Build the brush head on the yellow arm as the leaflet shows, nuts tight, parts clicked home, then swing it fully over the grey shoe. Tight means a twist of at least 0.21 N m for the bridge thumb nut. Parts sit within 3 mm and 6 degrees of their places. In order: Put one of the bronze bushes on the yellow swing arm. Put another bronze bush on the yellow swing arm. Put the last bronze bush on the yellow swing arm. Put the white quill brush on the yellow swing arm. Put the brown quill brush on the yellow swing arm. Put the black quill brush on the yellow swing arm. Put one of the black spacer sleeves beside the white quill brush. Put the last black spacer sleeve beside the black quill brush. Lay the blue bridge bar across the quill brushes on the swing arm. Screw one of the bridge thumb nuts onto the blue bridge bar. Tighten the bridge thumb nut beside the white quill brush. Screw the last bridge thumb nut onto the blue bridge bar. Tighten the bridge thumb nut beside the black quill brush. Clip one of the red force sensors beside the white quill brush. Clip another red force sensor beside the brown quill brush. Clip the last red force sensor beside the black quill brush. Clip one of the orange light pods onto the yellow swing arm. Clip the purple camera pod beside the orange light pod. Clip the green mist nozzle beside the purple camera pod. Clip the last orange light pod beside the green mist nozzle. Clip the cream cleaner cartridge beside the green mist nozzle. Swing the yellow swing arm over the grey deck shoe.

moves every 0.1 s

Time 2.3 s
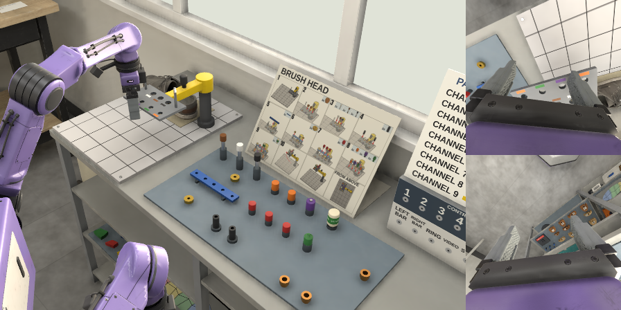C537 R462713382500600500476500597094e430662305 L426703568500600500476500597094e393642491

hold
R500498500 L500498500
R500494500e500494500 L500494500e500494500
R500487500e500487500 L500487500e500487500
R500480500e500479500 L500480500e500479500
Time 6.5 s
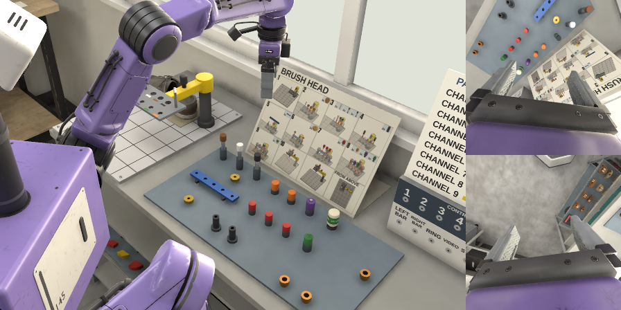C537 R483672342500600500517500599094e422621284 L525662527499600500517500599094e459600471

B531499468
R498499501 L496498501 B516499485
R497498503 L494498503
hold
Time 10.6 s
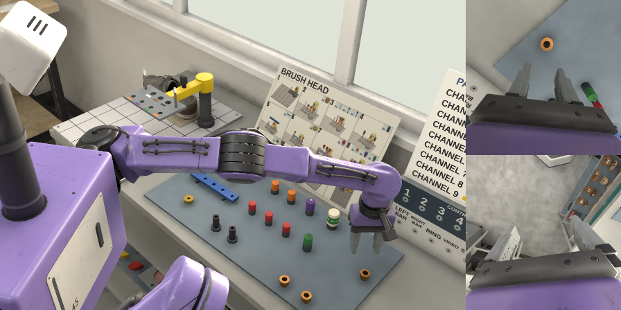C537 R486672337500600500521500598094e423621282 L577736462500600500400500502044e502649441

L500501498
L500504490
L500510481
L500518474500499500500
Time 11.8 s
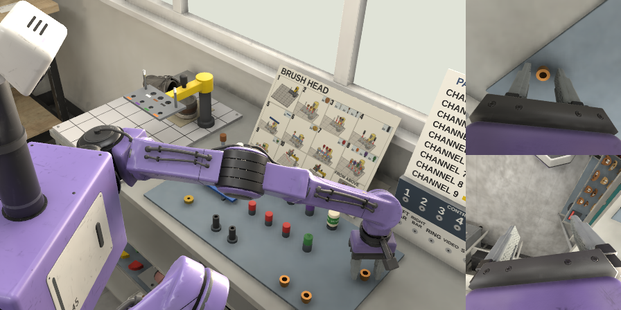C537 R486672337500600500521500598094e423621282 L577747452500600500400500501044e502656439

L500500500500500500460
L500500501500500500471
hold
hold
L500500500
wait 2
L500492500
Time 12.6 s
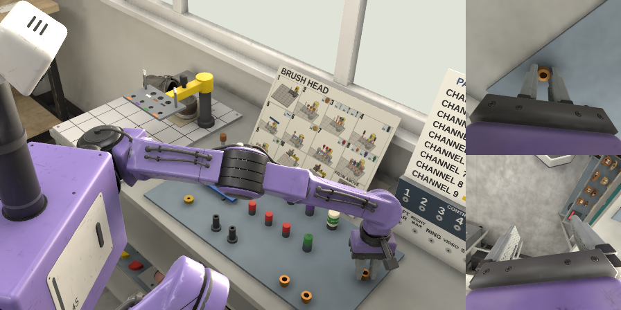C537 R486672337500600500521500598094e423621282 L577747452500600500400500501023e502656439

L499483500
L497471499e495480491
L493463498e492473488
L490456498e489468486
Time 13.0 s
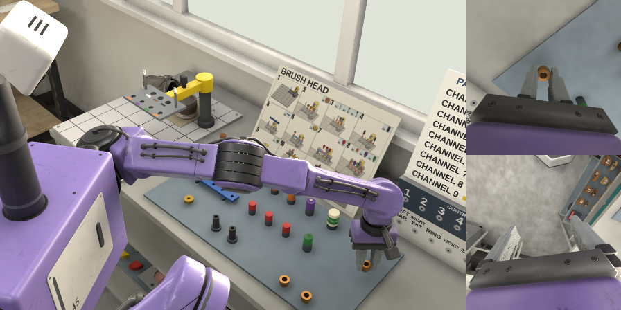C537 R486672337500600500521500598094e423620282 L576737452501600500400501501023e501650436

L488455497
L489459497
L490466498e490472498
L493475498e493477503
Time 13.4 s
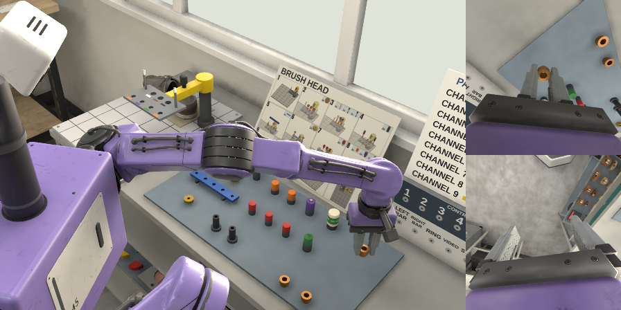C537 R486672337500600500521500598094e423621282 L573724451501600500400501501023e496639432

L495483499e495483504
L498491499
L499496499
hold
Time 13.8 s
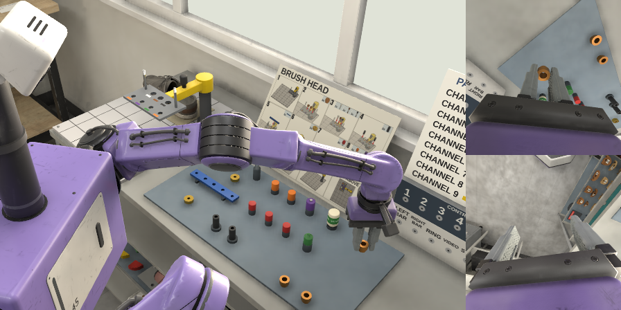C537 R486672337500600500521500598094e423621282 L572720450500600500400500501023e495634433

hold
hold
B500500505
B500500519
L500500502 B500500538
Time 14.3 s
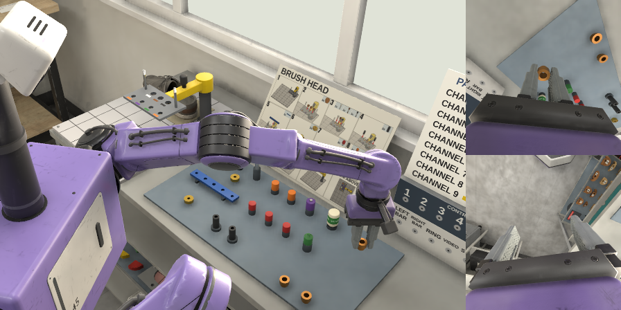C537 R487672339500600500519500598094e426621282 L571720453500600501400500499023e494634435

R501500502 L500501503499500500500 B500500550
L500501504 B500500552
B500500543
B500500525
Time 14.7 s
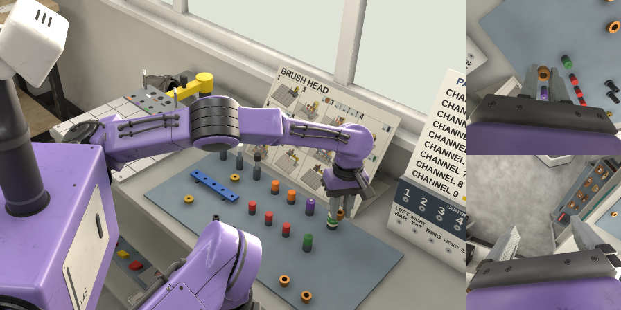C537 R496672353500600500505500600094e443620287 L562720478500600499401500484023e489634448

L499498497
L500498496
hold
R500500500
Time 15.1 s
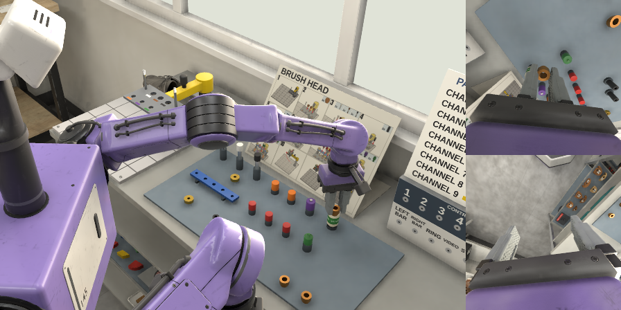C537 R496672353500600500503500600094e444621287 L560720479500600500401500483023e488634449

hold
hold
hold
hold
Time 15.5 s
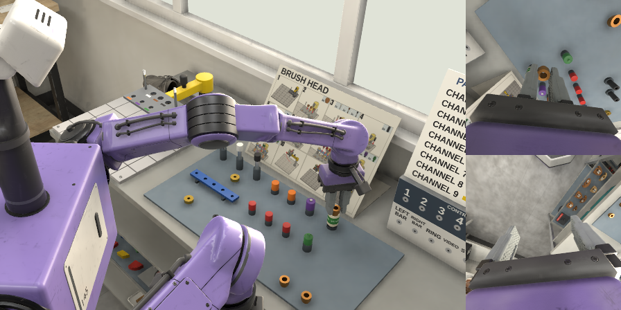C537 R496672353500600500503500600094e444621287 L561720479500600500401500483023e488634449

hold
hold
hold
L493497506500498500500
